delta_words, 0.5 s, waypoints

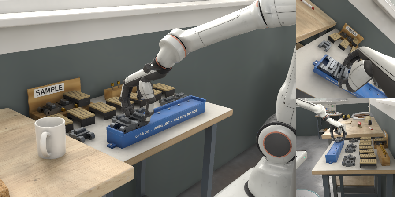R -26 458 1202, -1 100 1, -75 -1 67, 56, tips 21 26 177, 33 103 178, 9 103 178, -15 61 79, -31 59 72. Base. Camera 538, 1 32 95, 100 -2 0

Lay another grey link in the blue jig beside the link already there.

R down 1 tipaway 0 open 11t500495500i500507500m500508500r500497504l501498504 B500500500
